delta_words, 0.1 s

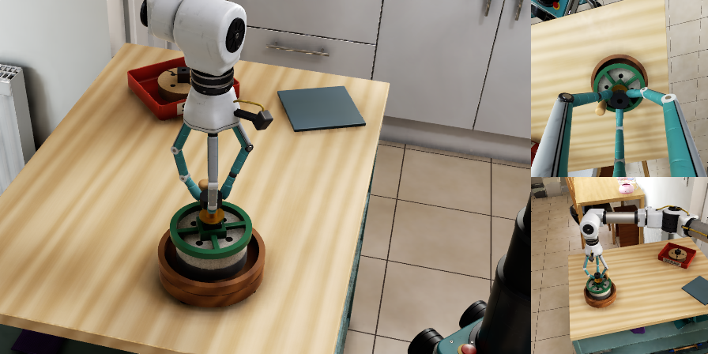R -50 772 960, 0 100 0, -82 0 -57, 29, tips 0 -20 198, 18 11 199, -18 11 199. Base. Camera 932, 3 60 80, 100 -4 0

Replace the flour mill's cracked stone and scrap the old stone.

R left 1 down 4 tipaway 0 close 15t500518494i476486490m525486490 B500500500
